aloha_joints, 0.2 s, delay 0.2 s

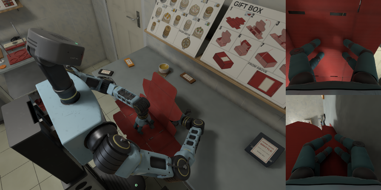R joints 39 31 -56 62 130 -71 78, 482 -50 859, -14 96 -26, 3 -26 -97, 5, tips 19 -11 131, 19 10 131, -19 10 131, -19 -11 132. L joints 41 11 -76 104 43 -101 81, 322 -36 818, 1 0 -100, -100 0 -1, 52, tips 18 30 131, 19 -38 132, -19 -32 132, -19 31 131. Torso joints 711. Base. Camera 45 -478 1703, 36 56 -75, 80 -60 -6
[0.721, 0.188, -1.322, 1.810, 0.751, -1.770, 1.420, 0.47, 0.018, 0.030, 0.131, 0.019, -0.038, 0.132, -0.019, -0.032, 0.132, -0.019, 0.031, 0.131, 0.689, 0.540, -0.969, 1.088, 2.275, -1.241, 1.361, 0.05, 0.019, -0.011, 0.131, 0.019, 0.010, 0.131, -0.019, 0.010, 0.131, -0.019, -0.011, 0.132, 0.711, 0.000, 0.000, 0.000]

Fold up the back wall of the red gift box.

[0.717, 0.182, -1.327, 1.784, 0.748, -1.754, 1.409, 0.33, 0.019, 0.031, 0.131, 0.019, -0.030, 0.132, -0.019, -0.038, 0.132, -0.019, 0.027, 0.131, 0.584, 0.709, -0.945, 1.443, 2.270, -1.088, 1.487, 0.04, 0.019, -0.010, 0.132, 0.019, 0.010, 0.131, -0.019, 0.010, 0.131, -0.019, -0.011, 0.131, 0.710, 0.000, 0.000, 0.000]
